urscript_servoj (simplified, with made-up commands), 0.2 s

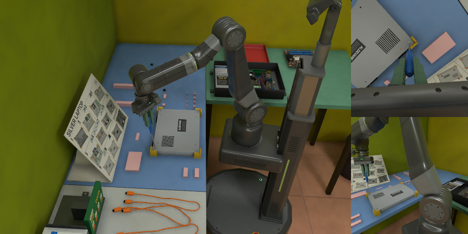R joints -36 28 76 7 81 63, 466 252 172, -14 4 -99, 47 88 -2, 13. Torso joints 373. Base. Camera 95 1314 1151, 18 -74 -65, -97 -24 0
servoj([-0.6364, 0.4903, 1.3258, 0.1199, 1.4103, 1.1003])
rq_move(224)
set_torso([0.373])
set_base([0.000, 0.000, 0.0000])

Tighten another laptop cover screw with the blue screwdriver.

servoj([-0.6344, 0.4868, 1.3321, 0.1240, 1.4043, 1.5728])
rq_move(245)
